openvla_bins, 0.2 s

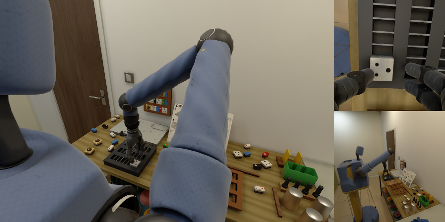R -179 261 919, -1 88 48, 38 -44 81, 49, tips 0 -36 176, 15 35 178, -15 35 178. Base. Camera 738, 2 -89 -45

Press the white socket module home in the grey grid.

134 122 141 133 129 126 86 128 127 128 128 128 128 128 128 128 128 128 128
